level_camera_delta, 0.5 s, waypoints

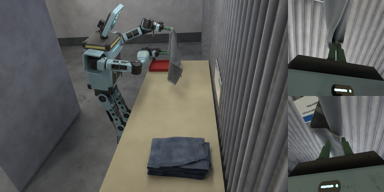R 130 723 1810, 94 -1 -35, 35 -1 94, 36. L 173 515 1798, 94 26 -23, 25 -2 97, 5. Base. Camera 1127, -6 54 84, 99 10 0

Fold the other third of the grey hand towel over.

R501501502500500500483 L500500500500500500502 B500500500
